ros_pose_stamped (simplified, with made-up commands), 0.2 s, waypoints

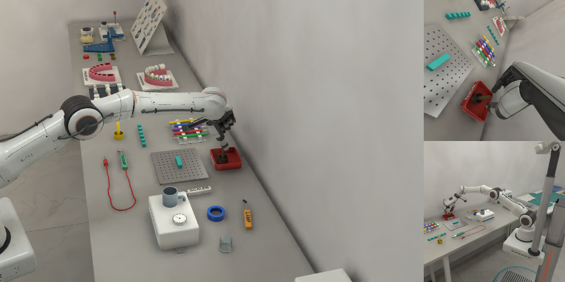R 920 61 88, 39 -10 -92, 33 94 3, 17, tips 21 39 176, 22 93 178, 9 62 93, -14 59 84, -31 57 76. Base. Camera 40 -1182 1028, 47 71 -52, 84 -54 3
pose: {position: {x: 0.9204, y: 0.0615, z: 0.0882}, orientation: {x: 0.169, y: 0.964, z: -0.018, w: 0.203}}
gripper: {position: 0.0169}
thumb: {thumb_x: 0.0213, thumb_y: 0.0393, thumb_z: 0.1764}
index: {index_x: 0.0215, index_y: 0.0928, index_z: 0.1782}
middle: {middle_x: 0.0091, middle_y: 0.0623, middle_z: 0.0933}
ring: {ring_x: -0.0144, ring_y: 0.0592, ring_z: 0.0837}
little: {little_x: -0.0313, little_y: 0.0572, little_z: 0.0758}
base: {forward: 0.0000, left: 0.0000, turn_left: 0.000}

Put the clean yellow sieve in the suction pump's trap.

pose: {position: {x: 0.9155, y: 0.0675, z: 0.1128}, orientation: {x: 0.161, y: 0.966, z: -0.016, w: 0.203}}
gripper: {position: 0.0248}
thumb: {thumb_x: 0.0211, thumb_y: 0.0344, thumb_z: 0.1767}
index: {index_x: 0.0209, index_y: 0.0985, index_z: 0.1782}
middle: {middle_x: 0.0091, middle_y: 0.0626, middle_z: 0.0992}
ring: {ring_x: -0.0146, ring_y: 0.0575, ring_z: 0.0901}
little: {little_x: -0.0301, little_y: 0.0556, little_z: 0.0810}
base: {forward: 0.0000, left: -0.0001, turn_left: 0.000}
